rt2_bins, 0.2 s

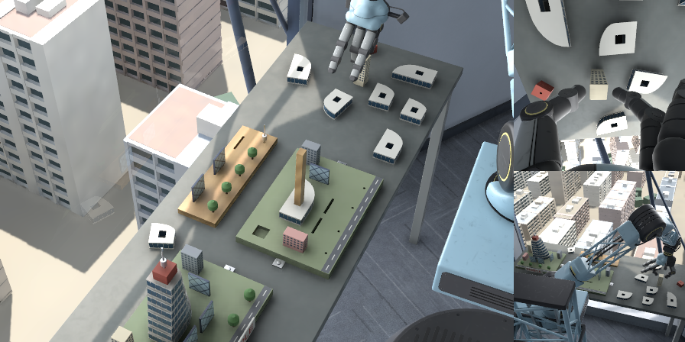R 551 -511 102, 0 6 -100, 13 99 6, 43, tips 0 -34 176, 30 123 159, 0 32 178, -30 125 157. Base. Camera 98 1195 1466, 28 -63 -72, -91 -41 0

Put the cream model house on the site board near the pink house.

0 128 129 120 127 128 128 190 128 130 128 128 128 128 128 125 129 128 128 128 128 128 128
